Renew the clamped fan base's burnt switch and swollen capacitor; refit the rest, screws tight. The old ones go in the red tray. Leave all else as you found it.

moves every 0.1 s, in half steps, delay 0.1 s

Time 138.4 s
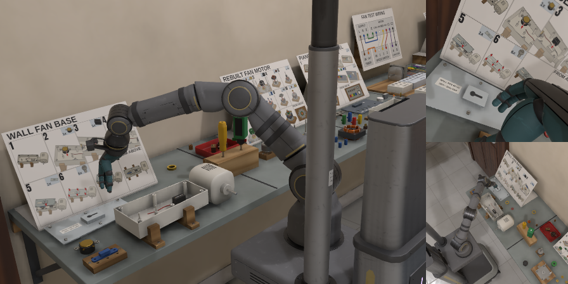C521 R415646541496596474456522587050t512508605i518570606m504570605e507583523

R461512422525494494500e454530420
R467504424525494497500e464528422
R470496427524494498500e473526427
R474490431521494501500e479522433
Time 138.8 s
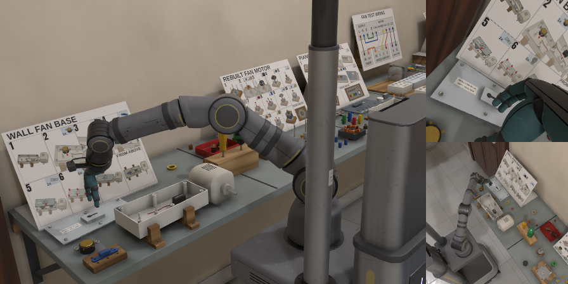C521 R409648529501599487454512588050t512508605i518570606m504570605e500588511

R479488438518494501500e483518442
R483488445516494504500e487514449
R488490458513496501500
R492492470509496503500
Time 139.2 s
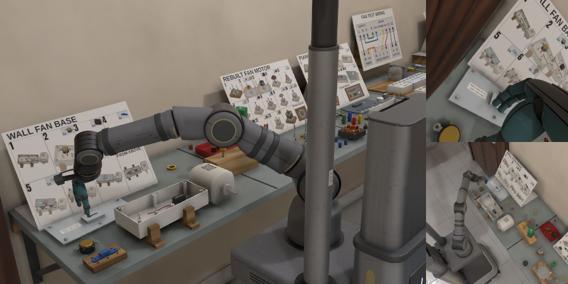C521 R405647520501600497451503587050t512508605i518570606m504570605e498591503

R497494483
hold
hold
hold
